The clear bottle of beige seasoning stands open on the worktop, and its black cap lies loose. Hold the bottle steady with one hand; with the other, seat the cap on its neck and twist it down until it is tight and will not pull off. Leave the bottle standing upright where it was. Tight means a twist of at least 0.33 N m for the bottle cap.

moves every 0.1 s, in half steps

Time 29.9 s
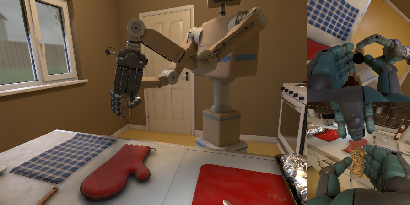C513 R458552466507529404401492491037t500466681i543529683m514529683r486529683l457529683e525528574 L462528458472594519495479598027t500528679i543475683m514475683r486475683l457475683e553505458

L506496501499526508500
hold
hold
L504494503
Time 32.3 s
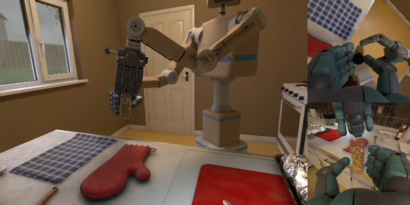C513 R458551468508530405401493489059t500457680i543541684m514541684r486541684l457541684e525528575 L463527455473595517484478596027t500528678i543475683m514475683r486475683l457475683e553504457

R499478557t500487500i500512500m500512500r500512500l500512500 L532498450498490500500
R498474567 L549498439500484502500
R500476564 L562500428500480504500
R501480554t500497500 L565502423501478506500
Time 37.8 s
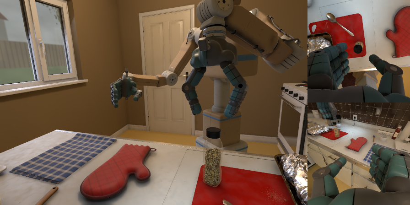C513 R457546484508529405401493489079t500446680i543551684m514551684r486551684l457551684e525532589 L536531370494598481413504550068t500548680i543454684m514454684r486454684l457454684e610500410

L555468568500500514500
L553474568501500510500
L541480557503500506500
L525486539504500503500t500501500
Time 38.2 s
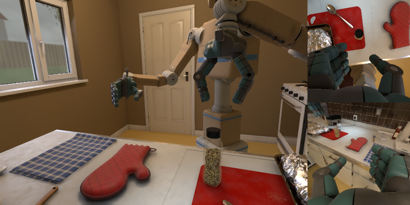C513 R457546485508529405401493489079t500446680i543551684m514551684r486551684l457551684e525532589 L546527382487597480413498550069t500548680i543454684m514454684r486454684l457454684e629495407

L510492519
L505496507
hold
hold
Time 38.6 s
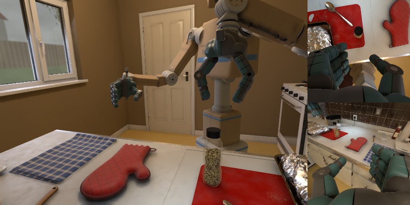C513 R457546484508529405401493489079t500446680i543551684m514551684r486551684l457551684e525531588 L546527384487597482413497550069t500549680i543454684m514454684r486454684l457454684e632493406

hold
hold
hold
hold
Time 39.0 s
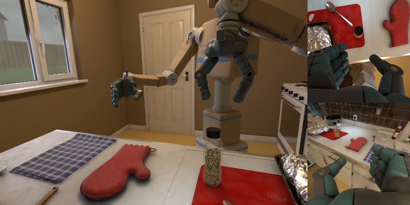C513 R457546484508529405401493489079t500446680i543551684m514551684r486551684l457551684e525532588 L546527384487597482413497550069t500549680i543454684m514454684r486454684l457454684e632493406

hold
hold
hold
hold
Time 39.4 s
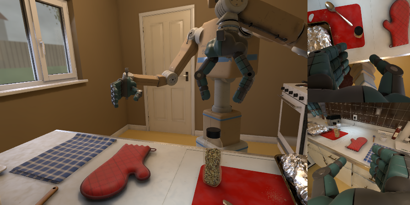C513 R457546484508529405401493489079t500446680i543551684m514551684r486551684l457551684e525532588 L546527384487597482413497550069t500549680i543454684m514454684r486454684l457454684e632493406

done
